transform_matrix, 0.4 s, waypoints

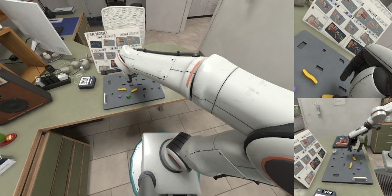R 469 264 124, 3 -1 -100, 98 18 3, 22, tips 21 36 176, 22 97 178, 9 62 105, -14 57 93, -30 56 84. Camera 11 157 602, 56 0 -83, 0 -100 0
matrix: -0.175 0.984 0.033 0.469 0.984 0.175 -0.015 0.264 -0.020 0.030 -0.999 0.124; gripper: 0.022; thumb: 0.021 0.036 0.176; index: 0.022 0.097 0.178; middle: 0.009 0.062 0.105; ring: -0.014 0.057 0.093; little: -0.030 0.056 0.084

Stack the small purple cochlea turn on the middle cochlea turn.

matrix: -0.454 0.891 0.007 0.422 0.891 0.455 -0.001 0.350 -0.004 0.006 -1.000 0.083; gripper: 0.021; index: 0.021 0.097 0.178; middle: 0.009 0.061 0.105
